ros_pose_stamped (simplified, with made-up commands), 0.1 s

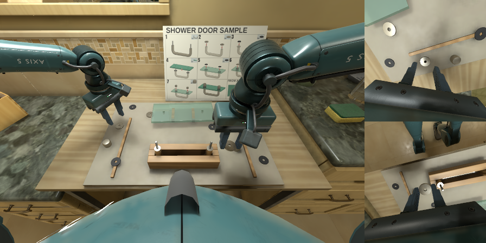R 323 -125 129, -1 0 -100, 0 100 0, 31. L 481 241 63, 0 0 -100, -87 50 0, 42. Base. Head 0 48. Camera 108 0 451, 67 0 -74, 0 -100 0
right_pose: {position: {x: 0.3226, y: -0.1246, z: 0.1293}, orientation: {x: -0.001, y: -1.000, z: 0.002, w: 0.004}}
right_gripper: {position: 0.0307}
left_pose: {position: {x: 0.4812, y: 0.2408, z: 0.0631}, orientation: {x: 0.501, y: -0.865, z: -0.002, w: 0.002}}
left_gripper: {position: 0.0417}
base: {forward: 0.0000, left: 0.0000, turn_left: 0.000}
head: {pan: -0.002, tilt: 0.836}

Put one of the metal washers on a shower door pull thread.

right_pose: {position: {x: 0.3486, y: -0.0937, z: 0.1473}, orientation: {x: -0.001, y: -1.000, z: 0.001, w: 0.004}}
right_gripper: {position: 0.0248}
left_pose: {position: {x: 0.4814, y: 0.2408, z: 0.0632}, orientation: {x: 0.501, y: -0.865, z: -0.001, w: 0.002}}
base: {forward: -0.0002, left: 0.0000, turn_left: 0.000}
